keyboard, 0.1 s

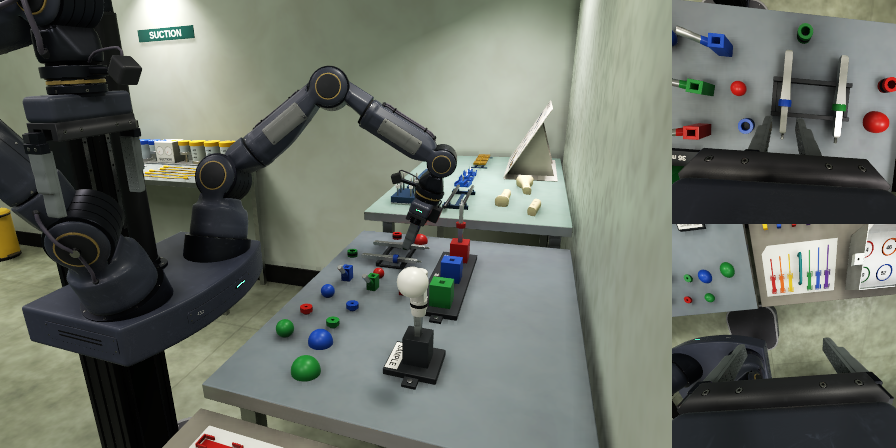R -301 135 567, 0 100 0, -39 0 -92, 110. L 169 424 1121, -32 94 13, 38 0 92, 33. Base. Camera 1294, -1 31 95, 100 4 0

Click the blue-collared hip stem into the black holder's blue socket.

L> f1
